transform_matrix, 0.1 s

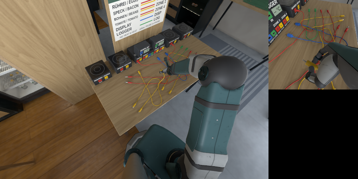R 534 396 892, -14 60 -79, 88 -29 -38, 2, tips 19 34 106, 19 57 108, 6 45 63. Base. Head 42 62. Camera -13 216 1579, 35 31 -88, 67 -75 0
matrix: 0.454 0.880 -0.141 0.534 0.745 -0.288 0.601 0.396 0.488 -0.379 -0.786 0.892; gripper: 0.002; thumb: 0.019 0.034 0.106; index: 0.019 0.057 0.108; middle: 0.006 0.045 0.063
base: 0.000 0.000 0.000
head: 0.730 1.083

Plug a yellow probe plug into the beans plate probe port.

matrix: 0.455 0.879 -0.140 0.534 0.745 -0.290 0.600 0.396 0.487 -0.378 -0.787 0.892; gripper: 0.000; thumb: 0.020 0.042 0.103; index: 0.021 0.048 0.104
base: 0.049 0.000 0.004
head: 0.728 1.083
